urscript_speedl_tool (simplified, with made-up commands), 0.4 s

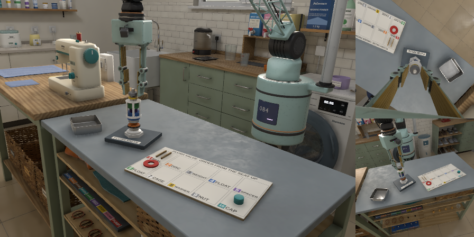R -156 274 1094, 0 100 0, -94 0 34, 45. Camera 477, 1 33 94, 100 -3 0

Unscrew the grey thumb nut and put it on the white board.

speedl(in_tool([0.000, 0.000, 0.000, 0.00, -0.01, 1.52]), a=5)
rq_move(189)
